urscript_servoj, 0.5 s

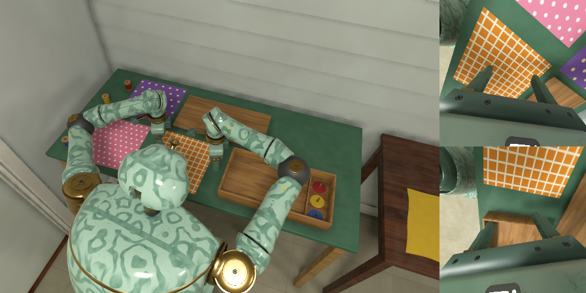R joints 120 13 -92 96 -112 110 -72, 490 -3 140, -1 0 -100, 87 49 -1, 82. L joints 93 51 -64 114 141 -138 53, 497 242 115, 0 0 -100, 87 50 0, 82. Torso joints 177. Base. Camera -59 -264 1035, 54 24 -80, 44 -90 3
servoj([2.0922, 0.2286, -1.6043, 1.6702, -1.9557, 1.9151, -1.2605]) # right
rq_move(65) # right
servoj([1.6260, 0.8865, -1.1087, 1.9860, 2.4593, -2.4087, 0.9246]) # left
rq_move(65) # left
set_torso([0.177])
set_base([0.000, 0.000, 0.0000])

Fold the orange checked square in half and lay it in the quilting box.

servoj([2.0178, 0.0161, -1.6042, 1.4117, -2.0138, 1.9008, -0.9475]) # right
rq_move(83) # right
servoj([1.5971, 0.9805, -1.0746, 2.0071, 2.4664, -2.4030, 0.4931]) # left
rq_move(84) # left
